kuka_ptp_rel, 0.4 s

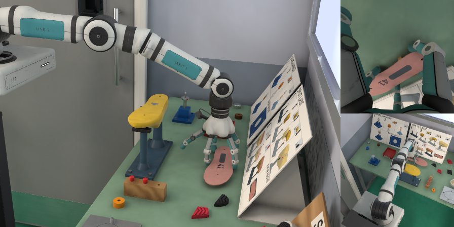R joints -11 84 32 0 63 13, 785 145 868, 1 0 -100, 100 -2 1, 158, tips 0 -119 127, 50 -17 147, 40 54 150, -48 67 147, -50 -17 147. Torso joints 805. Base. Camera 924 -1108 1521, -22 90 -37, 97 25 3

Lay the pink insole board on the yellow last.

GRIP(142.9)
SET_index({index_x 0.7, index_y 2.1, index_z -1.0})
SET_middle({middle_x -5.0, middle_y -6.1, middle_z -1.8})
SET_ring({ring_x 4.0, ring_y -7.9, ring_z 0.4})
SET_little({little_x -1.4, little_y 3.4, little_z -1.0})
